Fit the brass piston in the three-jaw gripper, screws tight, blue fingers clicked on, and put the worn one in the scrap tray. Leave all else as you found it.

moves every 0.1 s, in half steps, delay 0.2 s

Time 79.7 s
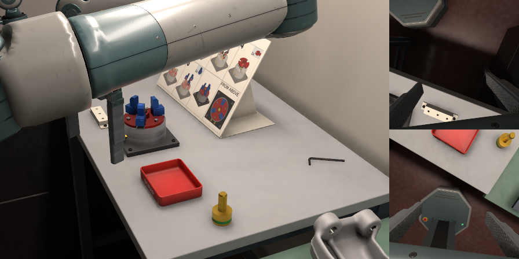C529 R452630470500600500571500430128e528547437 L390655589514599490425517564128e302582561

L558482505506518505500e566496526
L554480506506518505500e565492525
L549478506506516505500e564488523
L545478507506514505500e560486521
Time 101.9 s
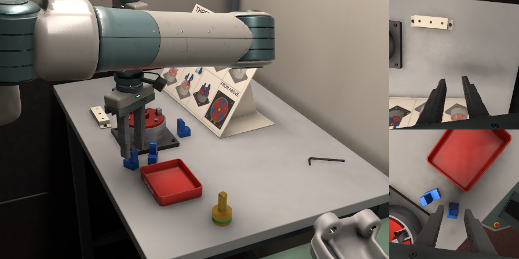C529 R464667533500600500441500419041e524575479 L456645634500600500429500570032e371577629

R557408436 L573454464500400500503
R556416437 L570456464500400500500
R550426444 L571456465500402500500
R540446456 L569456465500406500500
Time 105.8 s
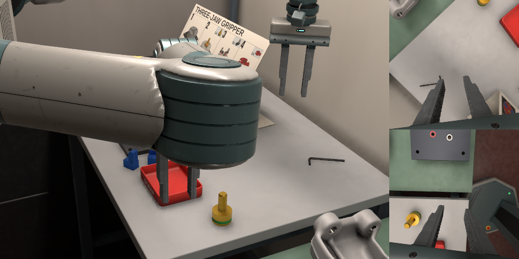C529 R492644450500600500404500471041e499558368 L558629531500600500401500514038e491571584

hold
hold
L499500498500500500497
L504512502
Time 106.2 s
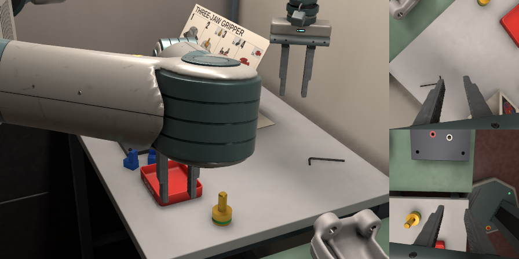C529 R492644450500600500404500470041e499558368 L558629531500600500401500514038e490571584

L513532508500500500493
L528562514
L540586521500500500495
L548604525
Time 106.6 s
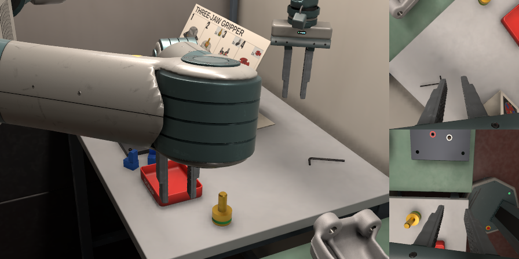C529 R492644450500600500404500470041e499558368 L559632532500600500401500514029e491574583

L552612524502500499497
L553612526
L549606524e518542443
L539584519500498497500e515532449
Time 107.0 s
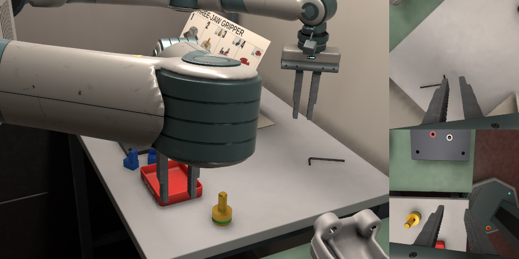C529 R492644450500600500404500470041e500558368 L568651537499600500401499514021e493583575

L528558514e512522459
L516532508
L505512504
hold
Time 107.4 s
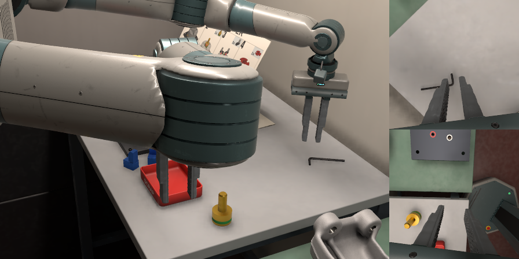C529 R492644450500600500404500470041e500558368 L575666541499600500401499513021e495587569

hold
hold
L499514498
L499534498502500499500
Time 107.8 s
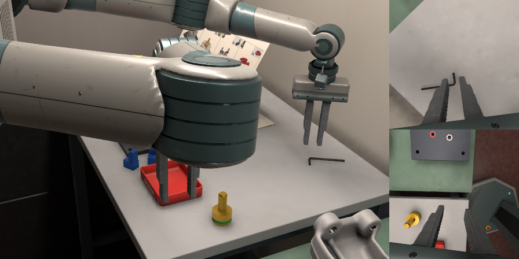C529 R492644450500600500404500470041e499558368 L576667541500600500401500513021e495587569

L498560497
L498576497
L496568498
L499546498500500497500
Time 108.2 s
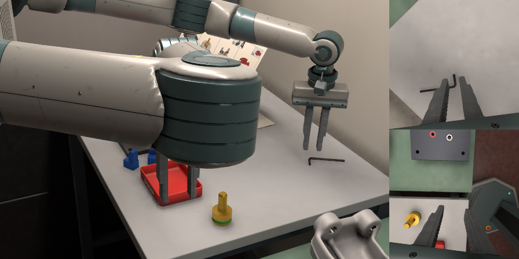C529 R492644450500600500404500470041e499558368 L576674541500600500401500513021e495592565

L497522500
hold
hold
hold
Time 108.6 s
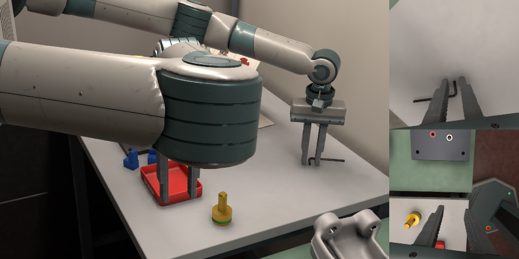C529 R492644450500600500404500470041e499558368 L576683541501600500401500514021e495596564

L497498500500500500478
hold
L496496498
L496496498
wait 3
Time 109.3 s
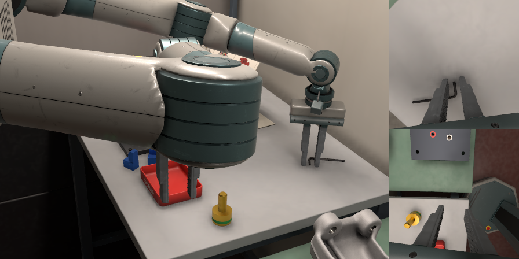C529 R492644450500600500404500470041e499558368 L576683541501600500401501513021e495596564

hold
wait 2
L492486496
L484472492
L467456482
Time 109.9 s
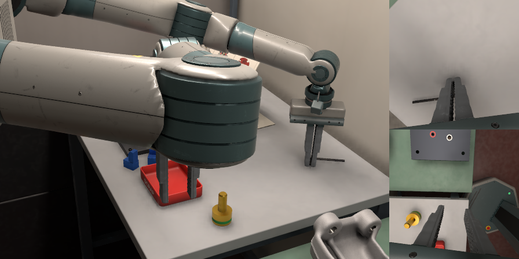C529 R492644450500600500404500470041e499558368 L576683540501600500401500513004e495595564

L444448471e483480552
L422446460
L406448452
L398450448
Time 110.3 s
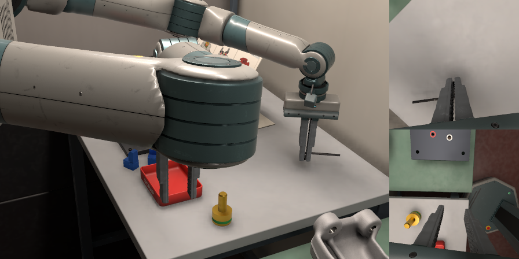C529 R492644450500600500404500470041e499558368 L568675536502600501401502513004e491592574

L396452445
L396452445e482490533
L397452444e487486527
L398452445
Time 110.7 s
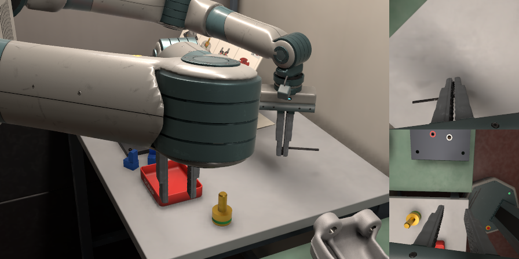C529 R492644450500600500404500470041e499558368 L550666527502600501401502513004e486591584

L397452444
L396450445
L396450445
L400454447
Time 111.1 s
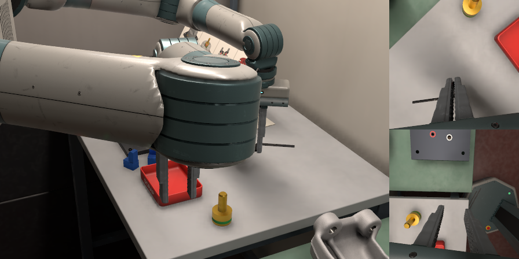C529 R492644450500600500404500470041e499558368 L532658517502600500401502513004e484589588

L409458450
L426466460
L447474472
L470486482e506492495
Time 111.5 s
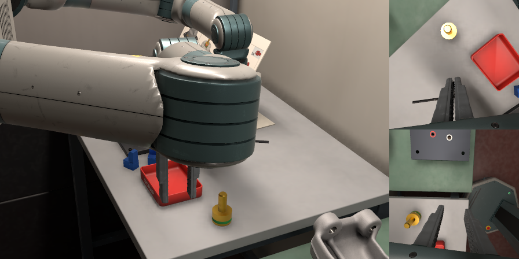C529 R492644450500600500404500470041e499558368 L518651509502600500401501513004e484589588

Le505494496
hold
hold
hold
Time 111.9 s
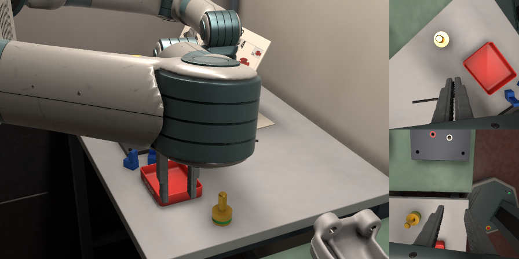C529 R492644450500600500404500470041e499558368 L513649507501600500401501514004e485588587

hold
B500500506
B500500518
B500500531
B501499543
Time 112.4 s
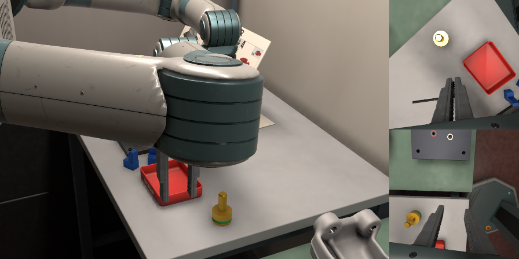C529 R492644451500600500405500469041e500558369 L512649508501600501401500512004e484588587

B501499553
B501500562
B501500569
B501499573
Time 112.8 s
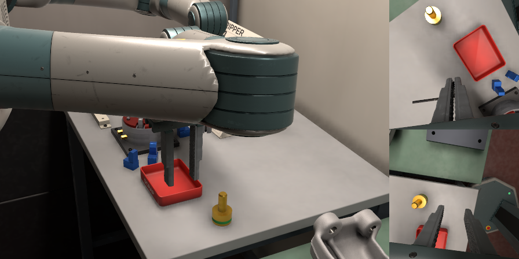C529 R494644470500600500411500454041e516558390 L504649529500600501400500495004e462588603

B501499575
B501499575
B501499572
B501500567
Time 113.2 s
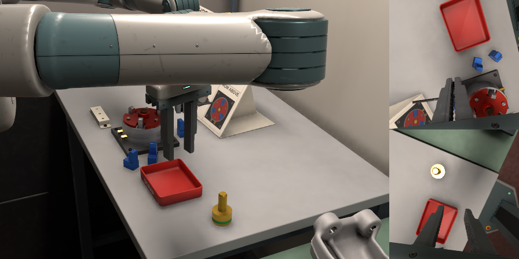C529 R490644494500600500424500435041e530558422 L487649554500600500404501473004e430588617

B501500560
B500500551
B500500540
L499496496 B500500528
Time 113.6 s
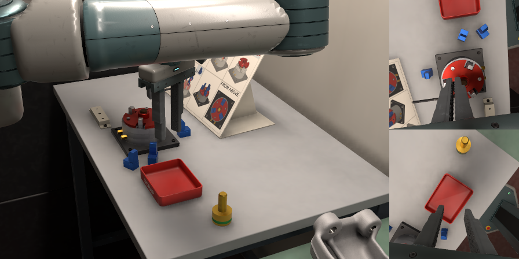C529 R484644514500600499437500422041e536558450 L469649572500600500410501456004e402588623

B500499515
hold
hold
hold
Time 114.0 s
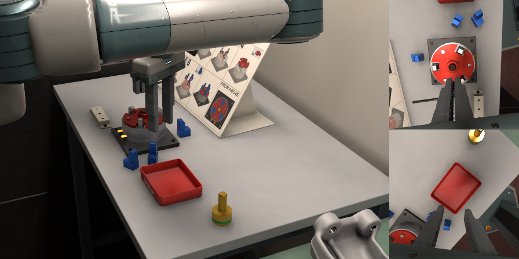C529 R481644519500600500442500419041e536558458 L463649576500600500413501451004e393588624

hold
hold
R495490514510490500494 L500496497499514498500
R492478533524480500490 L503492493496530498500
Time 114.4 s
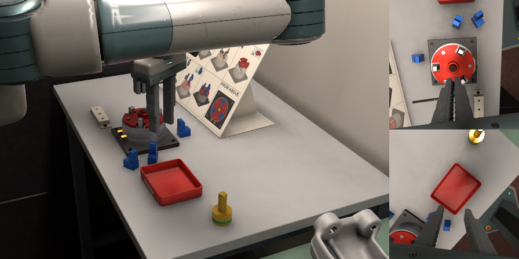C529 R481644519500600500442500419041e536558458 L464649576500600501413501451004e394588624

R486460562544462500500 L506488491494558495500
R479444587560446498495 L506484488490580493500
R474430603573434499500 L508482487489596491500
R468422610579430500500e513526433 L508480487487602492500
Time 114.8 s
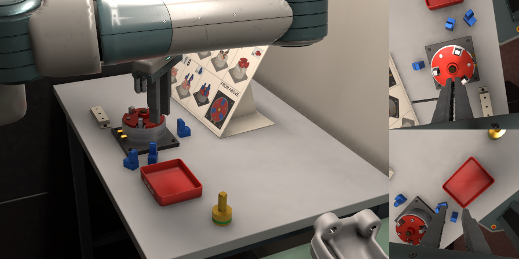C529 R480640526499599517455515412026e537557455 L464648576502600498404501473004e393587624

R467420608579430500500 L509480486487604489500
R467422601576434499500 L509480486488606487500e496484505
R474434580563446499500 L509480486489606481500
R480450557547460500497 L508480487489606478500
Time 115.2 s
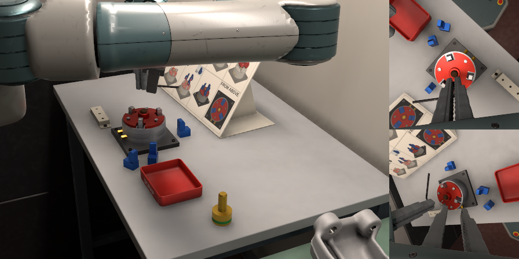C529 R473625548481578559497560420026e540563443 L466644573503599487409509542004e391585625

R488470531527478500500 L507480485490606475500
L507480485490606475500
R497496502506498501500 L508478487490604473500
L508478487490604470500
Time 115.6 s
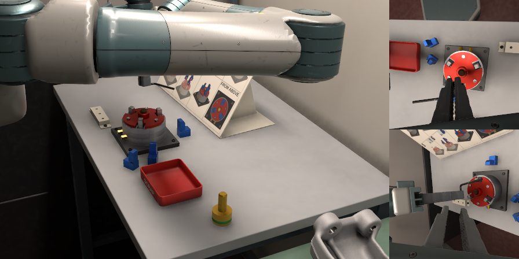C529 R471619555469565569510575434023e540566439 L468641571505597477456523587004e389584626

L508480487493602466500
R499498498 L509480486493602463500
L508480487492600461500
L508478487491600460500e499506498
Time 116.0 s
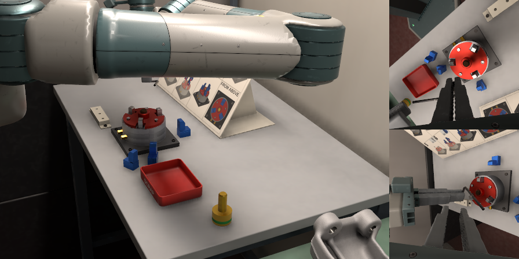C529 R471619555469564570510576435023e540567439 L470638569507595469512530595004e389584626

L508478487492600459500
L508478487494598455500
L509480486494596450500
L509480486494596448500
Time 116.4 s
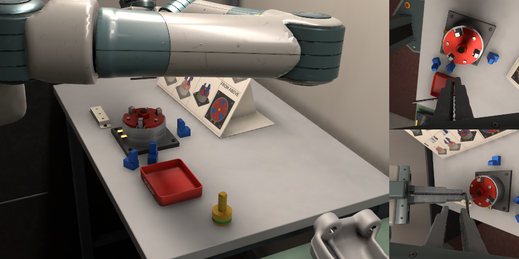C529 R471619556469564570510576435023e540567439 L471634567507591459577521561004e388586626

L508478487493594446500
L507478485494594445500
L507478485496592444500
L509478486496592441500e510516493
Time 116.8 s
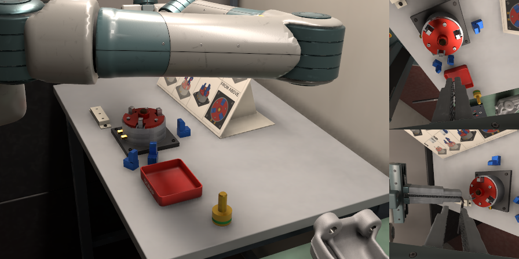C529 R471619556469564570510576435023e540567439 L473631565509587451599497514004e388589625

L509478486495590439500e505518494
L508478487496588436500
L506478488495584435500
L506480488495578439500
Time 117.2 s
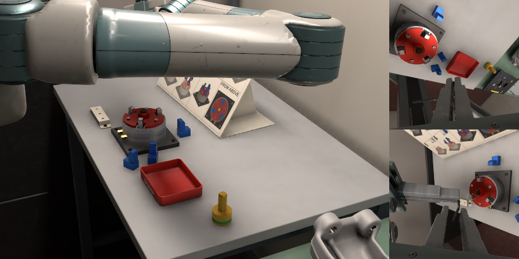C529 R471619556469564570510576435023e540567439 L475627563510581442579458455004e388593624

L505484489496562451500
L503486490497546465500
L501492494499526481500
hold
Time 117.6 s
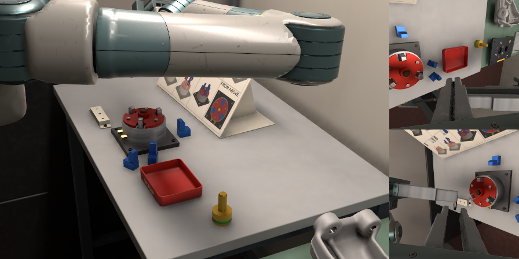C529 R471619556469564570510576435023e540567439 L476624561510576436538437432004e389597622

hold
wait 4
R496498498 L497498500
hold
hold
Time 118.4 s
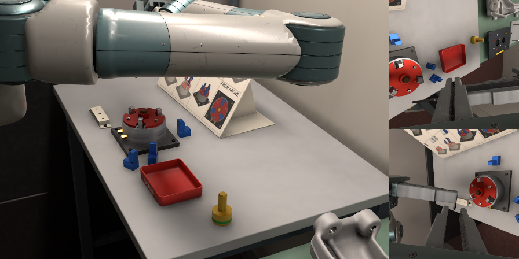C529 R471619556469564570510576435023e540567439 L476624561510575435532436430004e390597622

hold
R494506505
R491514514
R484526529500498500500
R479534540
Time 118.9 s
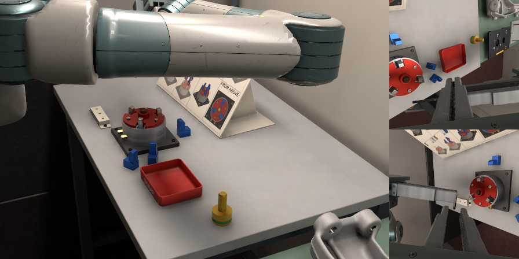C529 R470619556469564570510576435023e540568440 L476623561510575435532436430004e389597622

R476538545e488526555
R476536542e489524550
R482526530500500500500e491520536
R489516515
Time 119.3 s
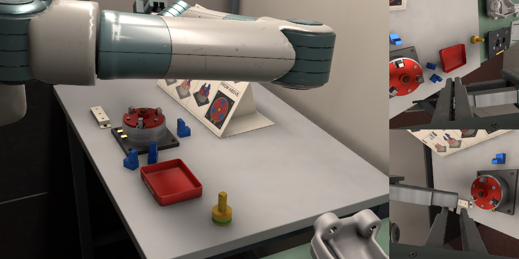C529 R467625563468564570510576435023e538573449 L476624561510575435532436430004e390597622

R496508505
R497502500
hold
hold
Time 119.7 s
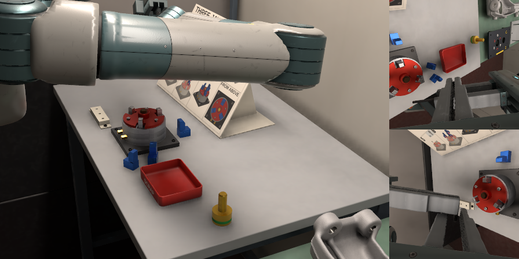C529 R466629567468564570510575435023e537575452 L476624561510575435532436430004e389597622

hold
R499498498500500500476
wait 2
R498498497
hold
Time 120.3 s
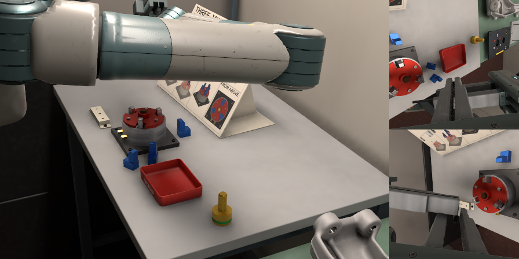C529 R465629567468564570510575435023e537575452 L476624561510575435532436430004e389597622

hold
hold
hold
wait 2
L499500496502500499528
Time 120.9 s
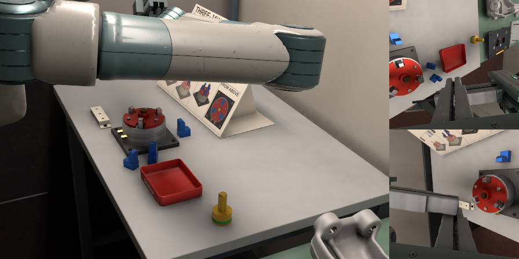C529 R465629567468564570510575435004e537575452 L476623561510575435532436431004e389597622

hold
hold
L499498498
hold
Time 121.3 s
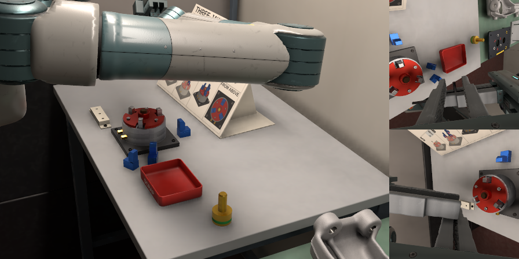C529 R465629567468564570510575435004e537575452 L476624561510576435532436430032e389597622

hold
R500502500493510507500 L497488507
R500504503484524519500 L495478521
R499510508470546534500 L490472544504500499500
R499516513458564548500 L483476565510500500503
R499522516449580559500e478534548 L474498586520500503500e479464518
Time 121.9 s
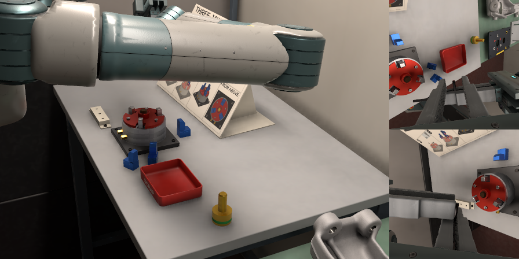C529 R466629567469566568499572430004e536577454 L476622564510576436532436430032e389595623

R500522517447588563500e477530554 L469522600526500506500e475466516
R499522516446594562500e474530556 L467542608531500505500e471474514
R501522514449596559500e473530554 L465552612534500505500
R501522514450600554500 L465554612536500506500
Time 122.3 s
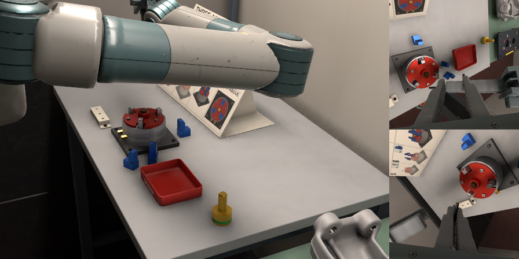C529 R466633571475576559442538427004e532583463 L471623579509583445533445423035e383590626

R501520514450604551500 L462556611536500506503
R501520514453608547500 L464554610536500506500
R501522514453610544500 L462554611536500506504
R501520514457612539500 L465552612536500506500
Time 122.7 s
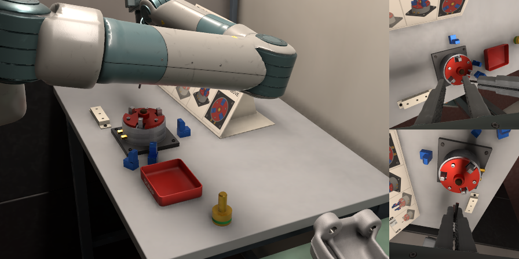C529 R466637574480586547404493473004e526588474 L465632600506593463535464414035e377587627

R501520514460614534500e459514562 L465552612536500506500
R501520514461616528500 L467550608535500504500
R501518514462616525500 L467546601532500504500
R501518512464618521500 L473536579527500503500
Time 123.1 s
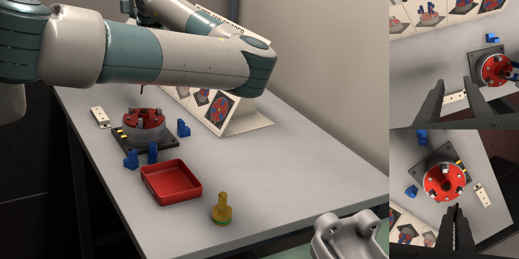C529 R466642577487593534415472544004e519591485 L459642620502599484535484408039e372587628

R501518512466620517500 L481524556520500503500
R501520512470622510500 L491510529
R502518513472622506500 L497502510506500501500
R501518512474618502500
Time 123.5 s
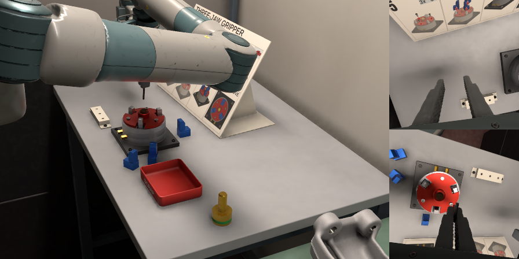C529 R467645580493598519471480594004e510594495 L454649634500600498535498407039e369587628

R501516512476608500500
R499512508480584500500
R498506504487558499500
R500502500494530499500
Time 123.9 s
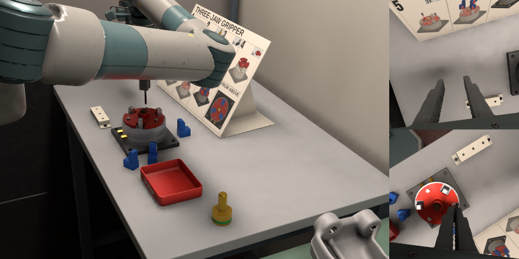C529 R467649583500600504540496592004e501595504 L454649635500600500535500406039e369587628

R500500497
hold
hold
hold
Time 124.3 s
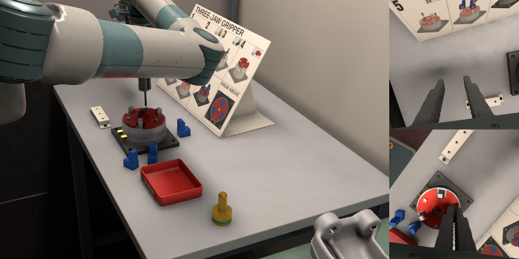C529 R467650583500600500556500583004e499596506 L454649635500600500535500406039e369587628

hold
hold
hold
R502496496
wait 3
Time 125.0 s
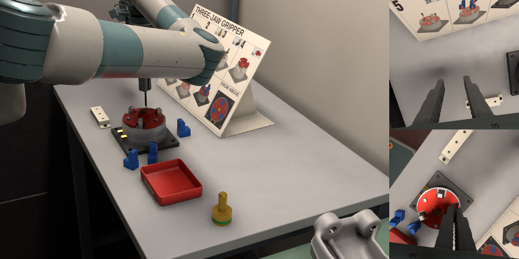C529 R467650583500600500556500583004e499596505 L454649635500600500535500407039e369587628

R499500496500502500500
R500502497
R500508497
R500512497500492500500
R499508496500452500500
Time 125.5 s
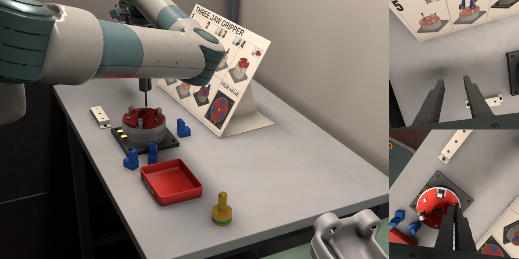C529 R467650583500600500557500582004e499596505 L454649635500600500535500406039e369587628

R499502496501408502500
R500498497501376502500
R500498497502364499500
R500498497502362499500
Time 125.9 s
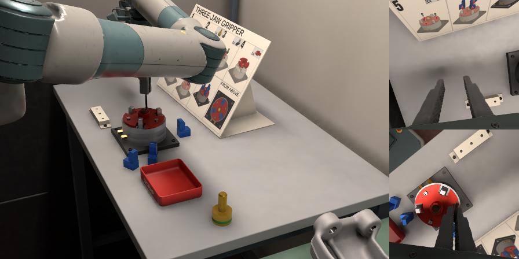C529 R467652583500600500525500597004e500595505 L454649635500600500535500406039e369587628

R500498497502362499500
R500498497500362500500
R500498497500362500500
R500498497503360500500
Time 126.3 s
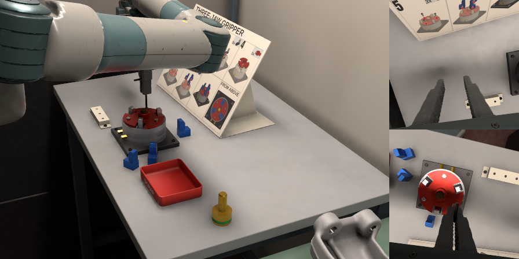C529 R467652583500600500435500576004e502588506 L454649635500600500535500406039e369587628

R500498497503360500500
R500498497503362500500
R499498498500362500500
R499498498500362500500e498488504
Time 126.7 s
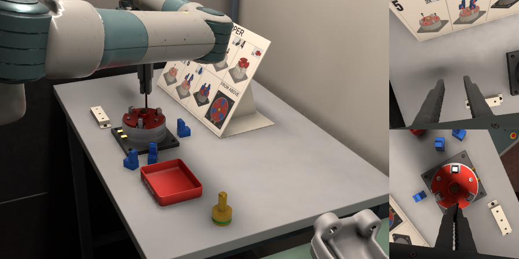C529 R467652583500600500401500511004e504584506 L454649635500600500535500406039e369587628

R499498498500360500500
R499496498501360502500
R499496498501362502500
R499496498501362502500
